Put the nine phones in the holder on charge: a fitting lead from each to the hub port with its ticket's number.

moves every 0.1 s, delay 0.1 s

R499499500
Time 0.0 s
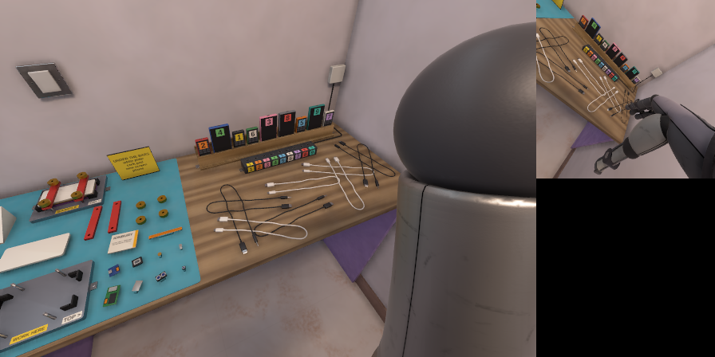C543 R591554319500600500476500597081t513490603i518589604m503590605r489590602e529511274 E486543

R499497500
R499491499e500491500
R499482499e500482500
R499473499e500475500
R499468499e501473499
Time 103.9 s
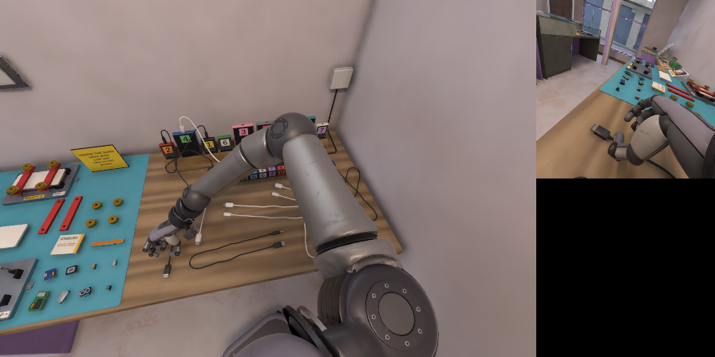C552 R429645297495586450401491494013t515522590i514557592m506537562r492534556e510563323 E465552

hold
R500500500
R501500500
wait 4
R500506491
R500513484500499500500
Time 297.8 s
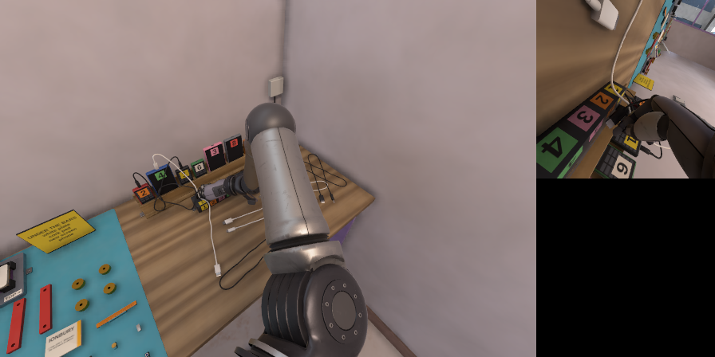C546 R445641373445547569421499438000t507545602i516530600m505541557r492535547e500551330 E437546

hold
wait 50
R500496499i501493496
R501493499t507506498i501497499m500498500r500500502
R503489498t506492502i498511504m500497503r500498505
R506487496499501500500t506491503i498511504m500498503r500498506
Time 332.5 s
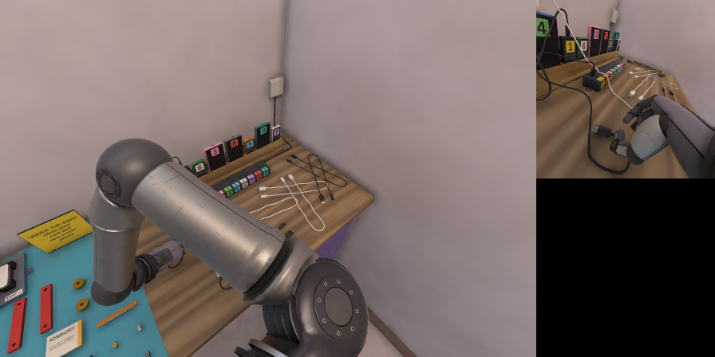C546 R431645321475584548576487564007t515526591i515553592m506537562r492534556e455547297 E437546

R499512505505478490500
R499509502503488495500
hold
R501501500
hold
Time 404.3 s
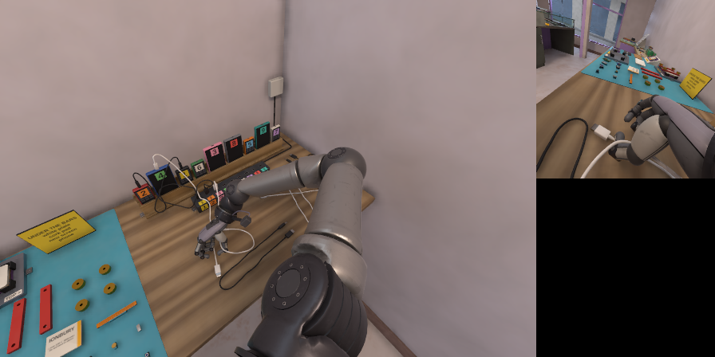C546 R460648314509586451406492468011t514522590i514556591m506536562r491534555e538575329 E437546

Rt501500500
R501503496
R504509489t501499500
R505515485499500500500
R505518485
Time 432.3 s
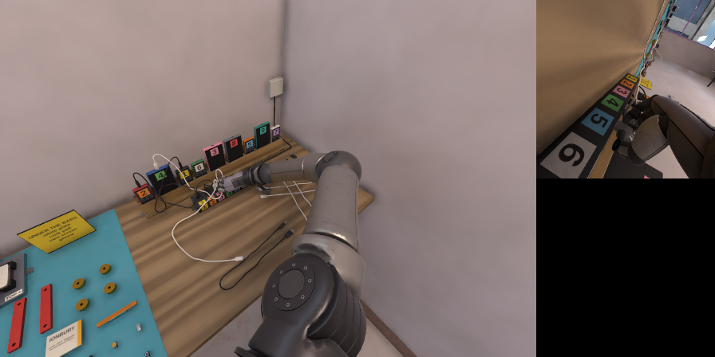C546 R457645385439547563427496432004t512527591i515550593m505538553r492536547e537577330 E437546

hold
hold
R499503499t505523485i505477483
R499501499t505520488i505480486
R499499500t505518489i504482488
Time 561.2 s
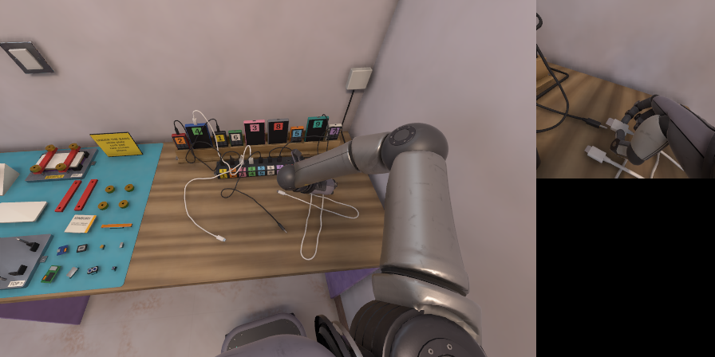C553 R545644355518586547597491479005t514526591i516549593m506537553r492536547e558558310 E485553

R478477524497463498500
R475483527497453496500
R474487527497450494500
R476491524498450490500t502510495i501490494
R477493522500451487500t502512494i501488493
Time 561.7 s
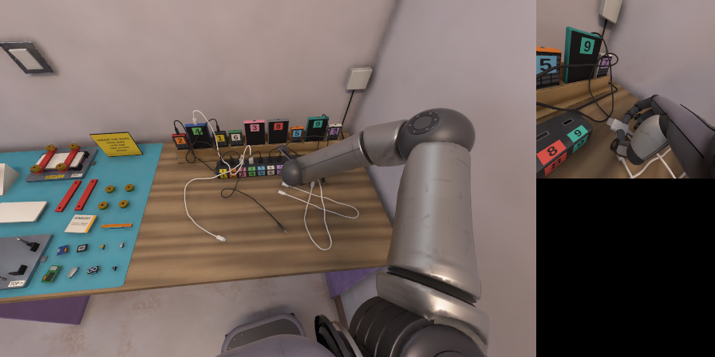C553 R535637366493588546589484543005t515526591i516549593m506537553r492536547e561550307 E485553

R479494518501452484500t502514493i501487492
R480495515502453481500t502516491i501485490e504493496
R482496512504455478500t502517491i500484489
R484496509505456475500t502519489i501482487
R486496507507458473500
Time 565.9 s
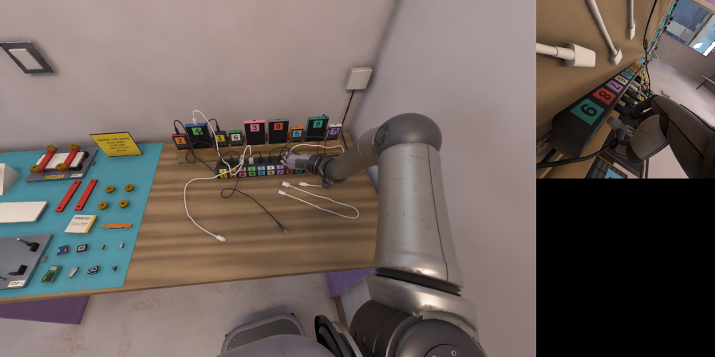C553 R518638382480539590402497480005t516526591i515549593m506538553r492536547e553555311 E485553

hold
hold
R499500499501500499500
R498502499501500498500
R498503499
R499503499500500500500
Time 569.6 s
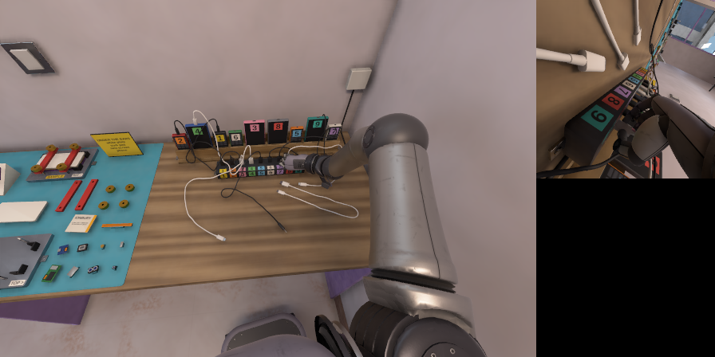C553 R517643383483546587402502480004t512528590i515550593m506538553r492536547e549557313 E485553

hold
R499504499
R499501499t505524484i506475480
R499499499t505520488i505478484m500500499
R499498499t503514492i503484490
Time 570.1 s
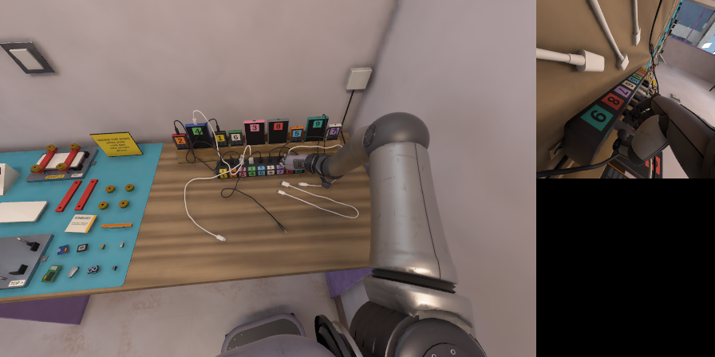C553 R517643382483547587402502480004t512528590i515550593m506538553r492536547e550556312 E485553

Rt501505498i501494497m500499500
Rt499499500i499501500m500500501
Rt499498500i499502500
Rt500497500i500504500
Rt500496500i500504500
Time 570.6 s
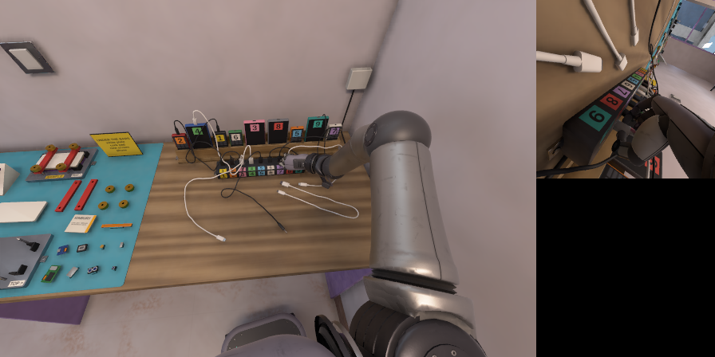C553 R517642382484548586402502480008t512525591i515552593m506538553r492536547e550555312 E485553

Rt501495500i499506499m500499504r500499504
Rt501497500m500500505r500498505
Rt501499500i499502499m500500505r500498506
Rm500500505r500499505
R500499498i500500499m500499504
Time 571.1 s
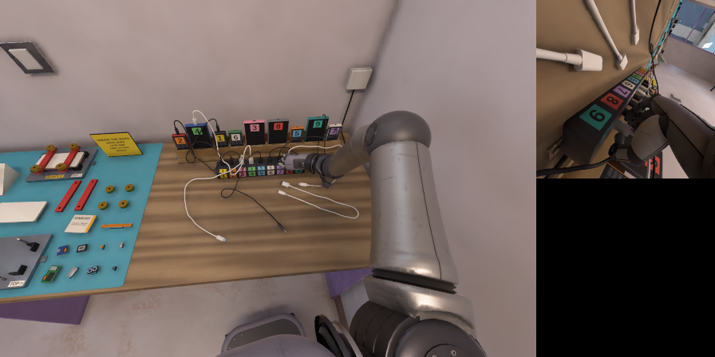C553 R517642382484548586402502480014t513522591i514557592m506538559r492534553e550555312 E485553

R501497493t501500500e507497498
R502495487i500499500r500500501
R503491479
R505489472
R506486469498502502500
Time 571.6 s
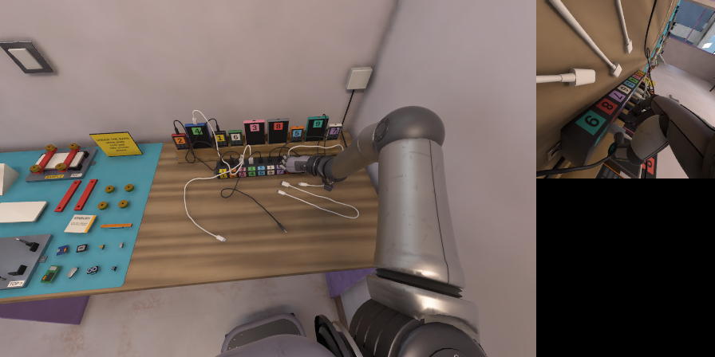C553 R519640376484548586402503480013t514521591i514557592m506537562r492534555e553550310 E485553

R505486469494505506500
R503488475487513513500
R502492482479521520500
R501496489474527525500
R500498494472529527500
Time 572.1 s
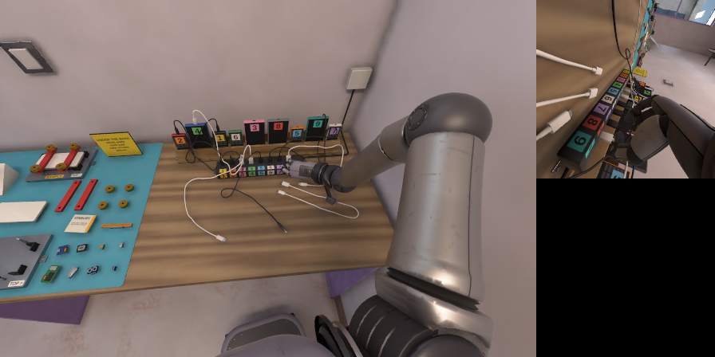C553 R521636366490563577402479504013t514521591i514557592m506537562r492534555e561544305 E485553

R499499497472531527500
R499499498472532526500e515501494
R499499498473533525500
R499498498475534525500
R499498497476535525500
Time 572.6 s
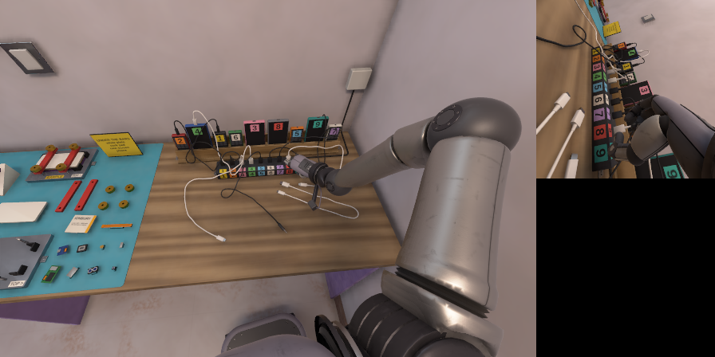C553 R521637364491587549433458561013t514521591i514557592m506537562r492534555e566544303 E485553

R499497496478536525500
R500497494479537526500
R501496493480538526500
R502498492482538527500
R502501490483537527500
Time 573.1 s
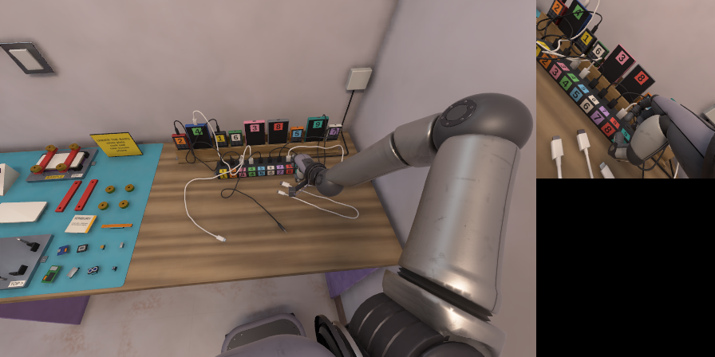C553 R521636361475593528494469595013t514521591i514557592m506537562r492534555e566541302 E485553

R502508490486535526500
R501515490488531524500
R501521493492521517500
R500523495496511509500
R500517498498504503500
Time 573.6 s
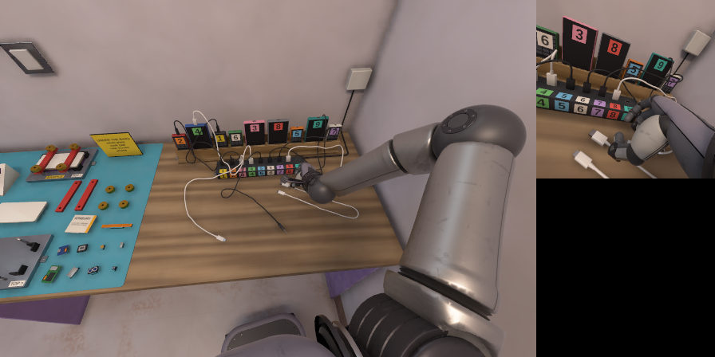C553 R521642358458587527538490592013t514521591i514557592m506537562r492534555e569546302 E485553

R499509498
R499502499
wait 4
R499499500
hold
hold
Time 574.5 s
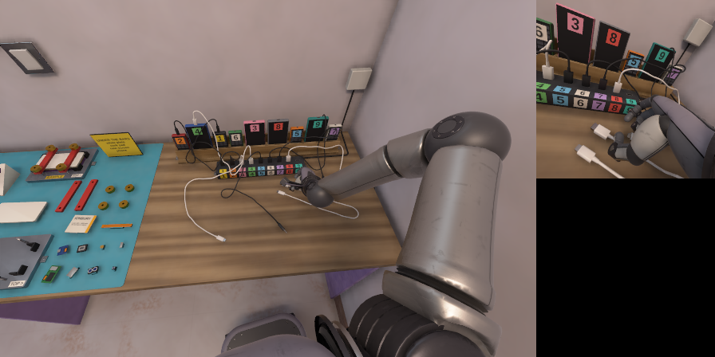C553 R521645358458586527540492591013t514521591i514557592m506537562r492534555e568550304 E485553

hold
R492506503
R485512506
R483517506
R485518505
R491515502
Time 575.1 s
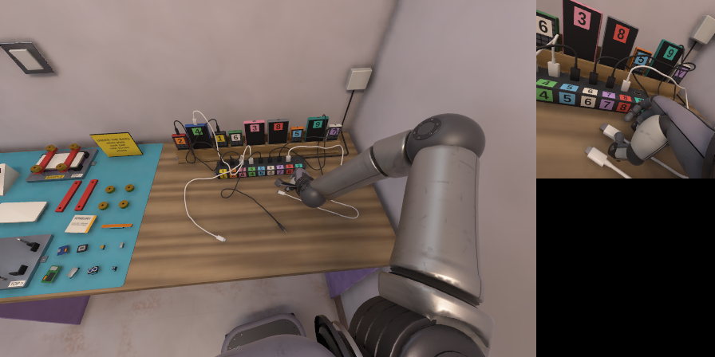C553 R516650360458587527540491591013t514521591i514557592m506537562r492534555e563554307 E485553

R496512500
R499507499
R499505499
Rt499501500
Rt499504500i501496500
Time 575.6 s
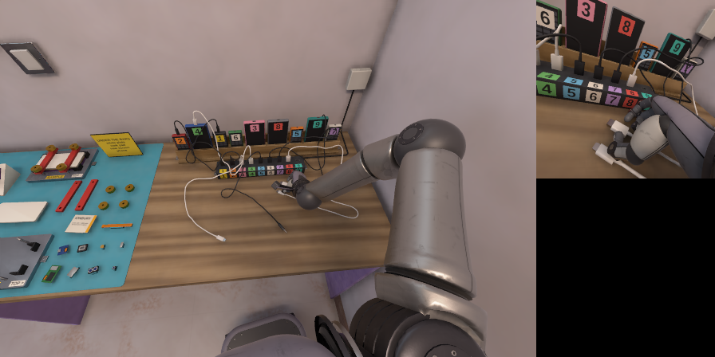C553 R515653361457586527540492591012t516522590i514557592m506537562r492534555e561557309 E485553

Rt499505500i501495500
Ri501495500
Ri500495500
Rt498502500i500495500
Rt498500499i500497498
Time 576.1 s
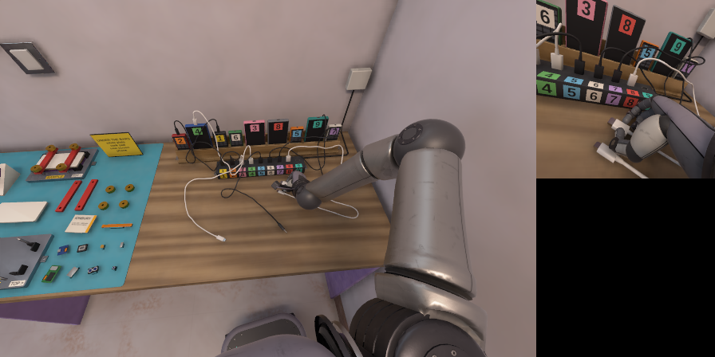C553 R515654360457586527540492591005t516527590i515551592m506537562r492534555e561557309 E485553

Rt500507496i502491494m500500498r500500498
R499501498501500500500t501513493i503486491m500500497
Rt501515492i503485491r500500497
R500496499t501514493i503487492m500500497
R500491499t500509496i501490495r500500498
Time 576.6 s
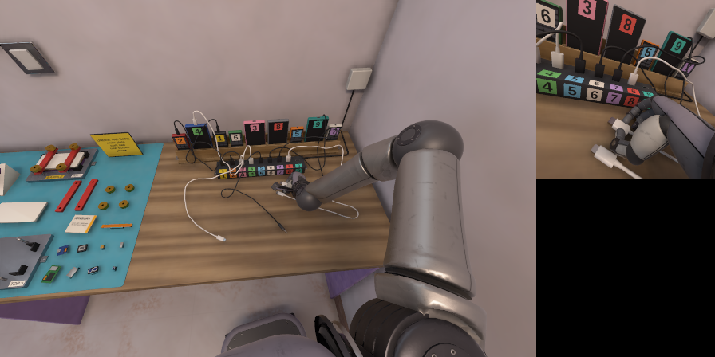C553 R515654360457586527540491591005t516526590i515550591m506537558r492534552e561557309 E485553

R500483500t500506497i501494497m500500497r500500498
R499479499r500500498
R499483499m500500498r500500498
Rm500500498r500500498
hold
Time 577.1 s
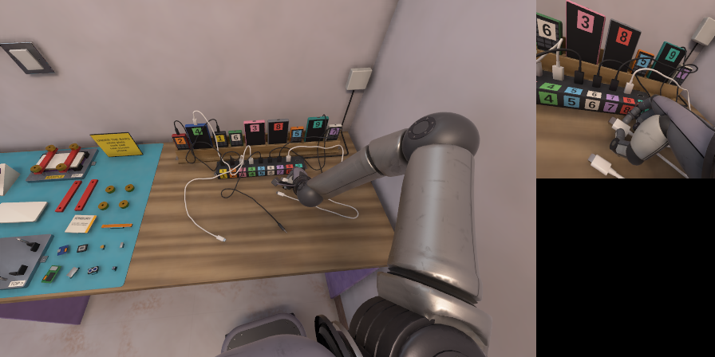C553 R515648360457586527540491591005t516526590i515550592m506537555r492534550e563553307 E485553

hold
R500488501502496496500m500501498r500501499
R501478503504489490500e500481494
R501473505508478481500e497476493
R502477506512468474500
R502483507515462470500r500501499
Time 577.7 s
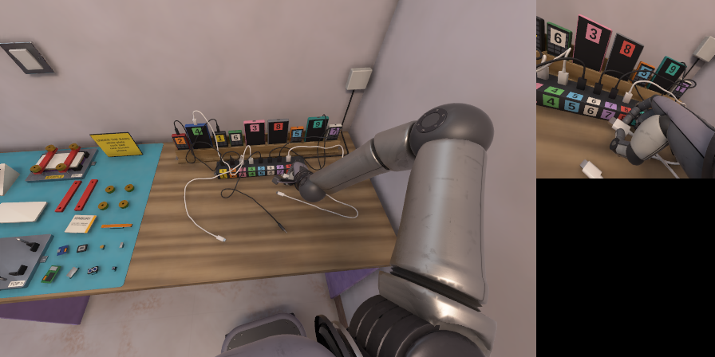C553 R516641361466590526522481596005t516526590i515550592m506538552r492535548e562545305 E485553

R503488507517459469500t500507496i501493496
R505492507518459469500t501509495i502492495
R506494506520458471500t501511495i502490494r500501499
R507495506522458472500t501512494i503488493
R508496505524459474500t501514493i503487492
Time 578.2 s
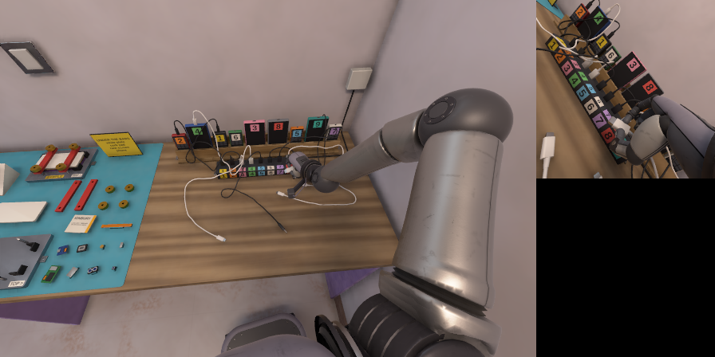C553 R519637365489592538451462578005t516526590i515550591m506538552r492536547e563542303 E485553

R509496506527460475500t501516492i503486491
R510498506530461476500
R511499507533464476500t501518490i503484490
R511500510535467476500e501514505
R510503517536471476500
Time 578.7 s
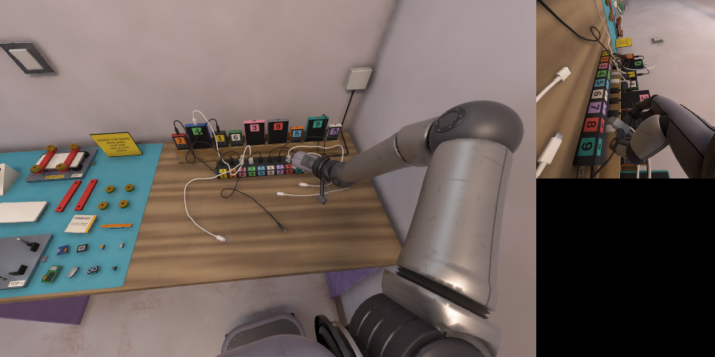C553 R524635370490571570407469518005t516527590i516550592m506538552r492536546e567546303 E485553

R509505525535476477500t501513493i502487492
R505508530525484484500t500508496i500491496
R501508530514492491500
R499505520
R499502509
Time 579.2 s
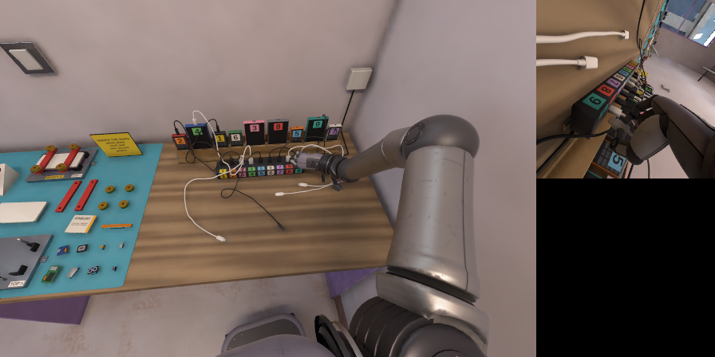C553 R526637382482542589402494483005t516526590i515550592m506538552r492536546e561556308 E485553

hold
hold
hold
hold
hold
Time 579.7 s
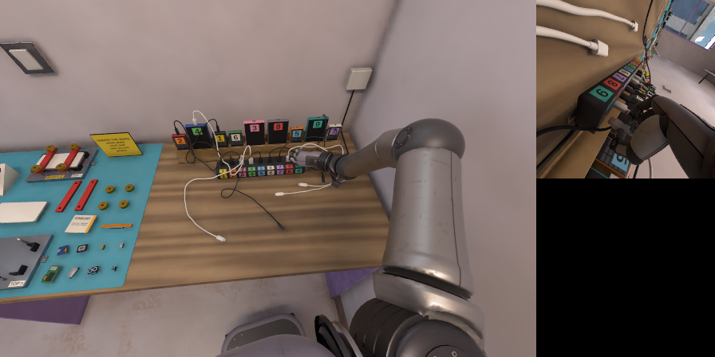C553 R526638383483542589402495483005t516526590i515550592m506538552r492536546e561556308 E485553

R499500499501497500500
R500501498501494500500
R500502498501493499500
R500502498500494499500
R499502498501496497500
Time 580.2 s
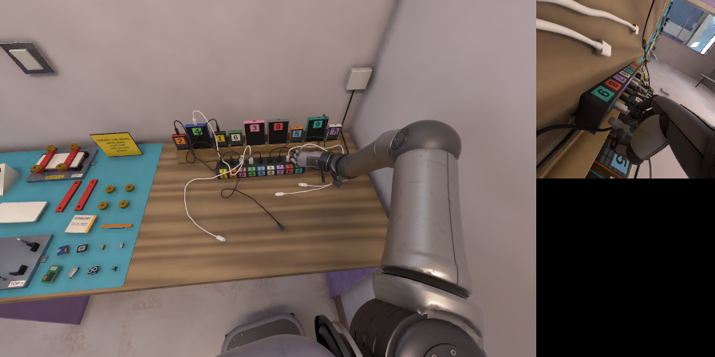C553 R526638383477541588403495477005t516526590i515550592m506538552r492536546e560558309 E485553

R498503498501498497500
R499503499
R499504499500500500500
R500504500499500501500
R500504499
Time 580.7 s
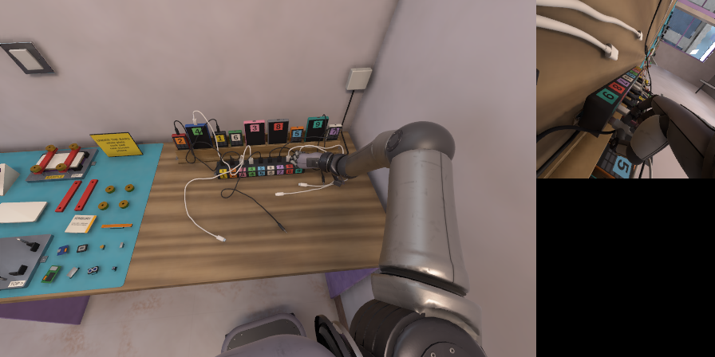C553 R526640383476541588403498475005t516526590i515550592m506538552r492536546e559559310 E485553

R500503499499500501500t501508496
Rt501510495i502490494
Rt502512494i503488493
Rt502513493i503487492
Rt502514493i501485491
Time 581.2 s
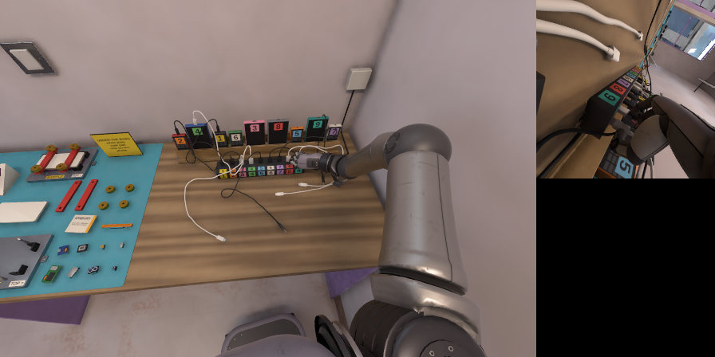C553 R526641383475542587403496474005t515527590i520550593m506538552r492536546e559560310 E485553

Rt503515492i499483488
Rt503513494i502485491
Rt502512494i502487492
Rt502514493i502485491
Rt502515492i500484488
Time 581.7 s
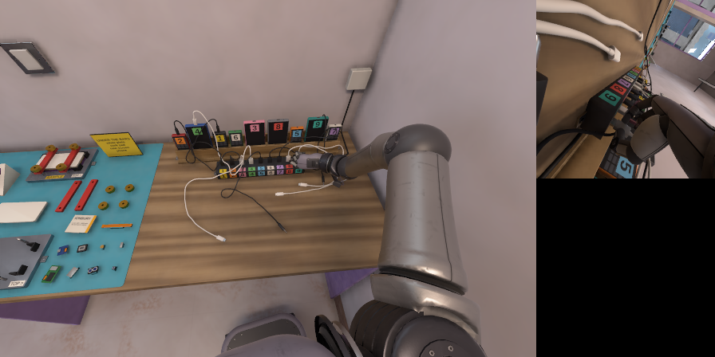C553 R526641383475542587403496474004t515527590i521550593m506538552r492536546e559560310 E485553

Rt503515492i497483488
Rt500508496i500492496
Rt500506498i501494498
Rt499497503i499503504m500499505r500498504
Rt499498501i499502502m499499510r500497509
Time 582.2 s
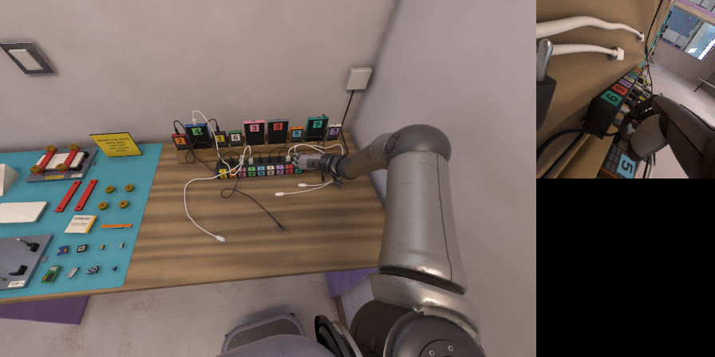C553 R526641383475542587403496475000t515533589i516542589m506538552r492536547e559560310 E485553

Rt500502500i500498500m499499508r500498507
Rt500504498m500500503r500500503
Rt501505498i501496498m500500499r500501499
Rt501505498i501495498m500500498
R499499500500502500500t501506498m500500498r500500498
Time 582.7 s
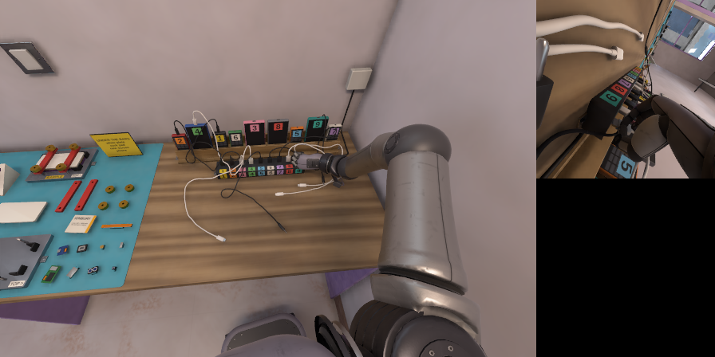C553 R526641383475542587403496475000t515533589i516542591m505536560r492534553e559560310 E485553

R498498500501509500500i501494497m500500498r500500498
R497497499501513499500t501507497m500500497r500500498
R498497498501510499500t501508496i502493495r500500498
R498499498500505499500t501509495i502492495m500500497r500500498
R499501499499501500500r500500498
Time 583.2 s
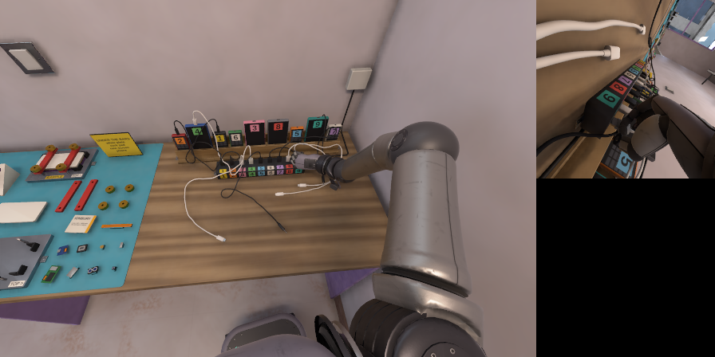C553 R526641383486541590401497486000t515533590i516542591m505536556r492534551e561558309 E485553

R499501500498500501500t501510495m500500498r500501498
R499501500499500501500t501511494i502491494m500501498
Rt501512493i502490493r500501499
Rt501511494m500501499r500501499
Rt501510495i502492495
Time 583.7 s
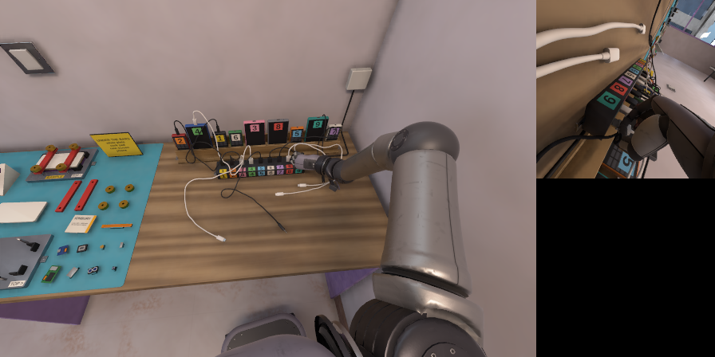C553 R526641383486542590401496487000t515534590i516542591m505537553r492536548e561558309 E485553

hold
R500499498500499499500t501509495
R500497496499494494500t501508496i501493496
R500495495499490490500t501507496i501494496
R500494495499488489500t500502498i500500498m500499503r500499502
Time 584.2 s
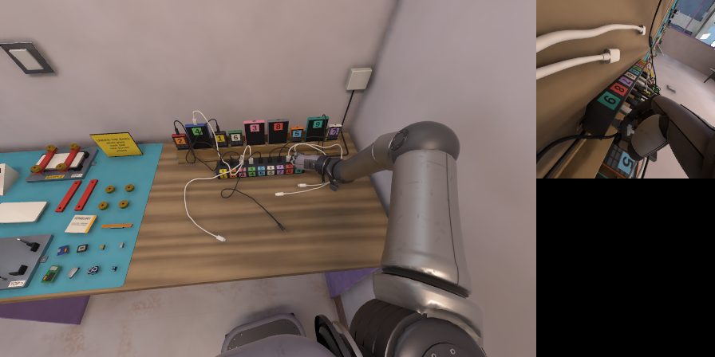C553 R526641382485543589401500483000t515534590i517542591m505538553r492536547e559556309 E485553

R500495495499489489500t500493500i498509500m500500505r500498505
R500496495499489490500t500488502i497514501m500498507r500499505
R499497495499491491500t500489502i498512501m500499506r500499505
R499498497500494494500t500493500m500500505r500499504
hold
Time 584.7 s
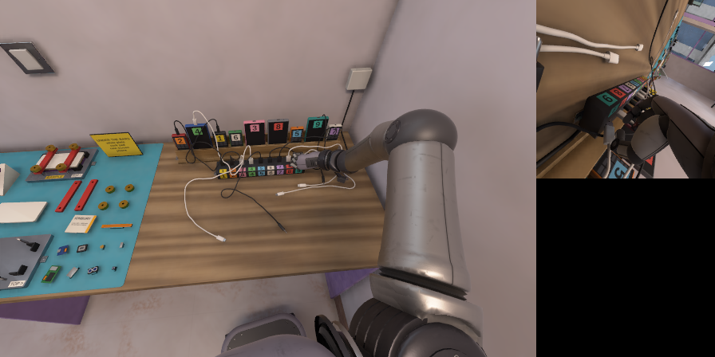C553 R526640380478547585406513468008t515524591i515554592m505536560r492534553e556553309 E485553

R499499499500499499500t500499499
hold
hold
hold
hold
